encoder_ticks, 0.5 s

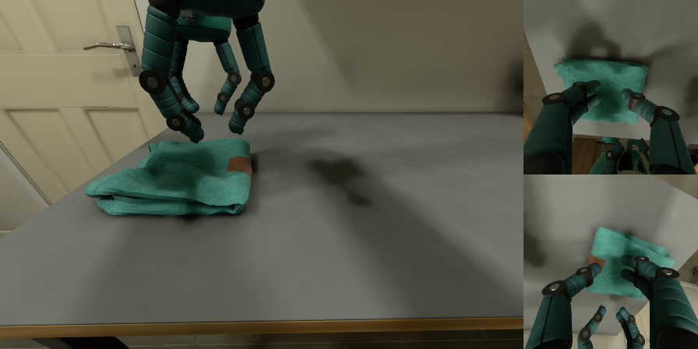R joints 143 37 -105 116 -75 55 169, 380 50 111, 11 10 -99, -38 92 5, 28, tips 0 -23 145, 12 22 146, -12 22 146. L joints 116 51 -83 96 -80 88 -21, 501 95 108, -4 7 -100, -1 -100 -7, 28, tips 0 23 146, 12 -22 147, -12 -22 147. Torso joints 410. Base. Head 0 32. Camera 189 0 161, 85 0 -52, 0 -100 0
3671,2464,857,3362,1190,2672,3971,28,0,-23,145,12,22,146,-12,22,146,3362,2631,1105,3138,1140,3052,1805,28,0,23,146,12,-22,147,-12,-22,147,410,0,0,2048,2048,2407

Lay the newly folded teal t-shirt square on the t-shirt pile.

3668,2474,852,3372,1182,2666,3978,40,0,-30,145,12,28,146,-12,28,146,3367,2602,1104,3123,1138,3055,1819,39,0,29,146,12,-28,147,-12,-29,147,410,0,0,2048,2047,2405
